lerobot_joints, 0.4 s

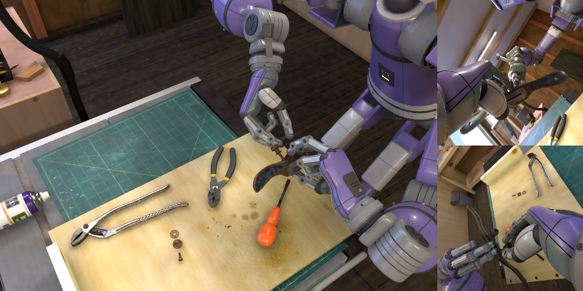R joints 128 33 -84 112 -104 51 -42, 512 104 1064, -7 93 -37, 79 -17 -58, 10, tips 15 32 125, 24 56 126, 7 57 126, -10 40 65. L joints 69 24 9 87 117 -94 -72, 522 164 1052, 26 -84 -49, 25 54 -80, 24, tips 16 -30 123, 24 -67 125, 6 -71 125, -10 -43 55. Torso joints 356. Camera 892 459 1618, -37 -55 -75, -84 55 1
{"right_j1.pos": 127.8, "right_j2.pos": 33.1, "right_j3.pos": -84.5, "right_j4.pos": 112.0, "right_j5.pos": -104.3, "right_j6.pos": 51.3, "right_j7.pos": -41.6, "right_grip.pos": 10, "right_thumb_x.pos": 14.6, "right_thumb_y.pos": 31.7, "right_thumb_z.pos": 124.7, "right_index_x.pos": 24.0, "right_index_y.pos": 56.1, "right_index_z.pos": 126.1, "right_middle_x.pos": 6.7, "right_middle_y.pos": 56.9, "right_middle_z.pos": 125.9, "right_ring_x.pos": -9.8, "right_ring_y.pos": 40.4, "right_ring_z.pos": 65.5, "left_j1.pos": 69.5, "left_j2.pos": 24.5, "left_j3.pos": 8.8, "left_j4.pos": 86.7, "left_j5.pos": 116.6, "left_j6.pos": -93.7, "left_j7.pos": -72.0, "left_grip.pos": 25, "left_thumb_x.pos": 15.6, "left_thumb_y.pos": -30.0, "left_thumb_z.pos": 123.2, "left_index_x.pos": 23.8, "left_index_y.pos": -66.6, "left_index_z.pos": 124.9, "left_middle_x.pos": 6.3, "left_middle_y.pos": -71.2, "left_middle_z.pos": 124.6, "left_ring_x.pos": -10.0, "left_ring_y.pos": -43.0, "left_ring_z.pos": 55.3, "t1.pos": 355.7}

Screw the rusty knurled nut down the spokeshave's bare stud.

{"right_j1.pos": 130.7, "right_j2.pos": 22.3, "right_j3.pos": -81.6, "right_j4.pos": 88.0, "right_j5.pos": -66.9, "right_j6.pos": 74.5, "right_j7.pos": -27.3, "right_grip.pos": 0, "right_thumb_x.pos": 16.8, "right_thumb_y.pos": 45.8, "right_thumb_z.pos": 119.9, "right_index_x.pos": 22.8, "right_index_y.pos": 50.4, "right_index_z.pos": 122.8, "right_middle_x.pos": 5.7, "right_middle_y.pos": 52.9, "right_middle_z.pos": 122.9, "right_ring_x.pos": -9.8, "right_ring_y.pos": 40.4, "right_ring_z.pos": 62.5, "left_j1.pos": 69.3, "left_j2.pos": 24.5, "left_j3.pos": 8.8, "left_j4.pos": 86.7, "left_j5.pos": 116.6, "left_j6.pos": -93.7, "left_j7.pos": -72.1, "left_grip.pos": 9, "left_thumb_x.pos": 17.8, "left_thumb_y.pos": -52.1, "left_thumb_z.pos": 115.2, "left_index_x.pos": 22.1, "left_index_y.pos": -59.0, "left_index_z.pos": 122.8, "left_middle_x.pos": 6.1, "left_middle_y.pos": -54.4, "left_middle_z.pos": 116.7, "left_ring_x.pos": -9.9, "left_ring_y.pos": -42.2, "left_ring_z.pos": 55.8, "t1.pos": 357.1}
